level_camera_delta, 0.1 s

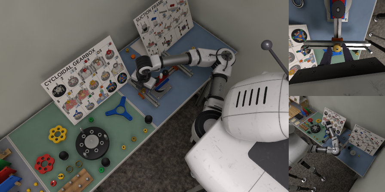R 7 1072 581, 0 100 1, 85 1 -53, 33. Base. Camera 1227, 1 89 45, 100 -1 0

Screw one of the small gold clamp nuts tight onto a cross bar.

R500500500500444499500 B500500500
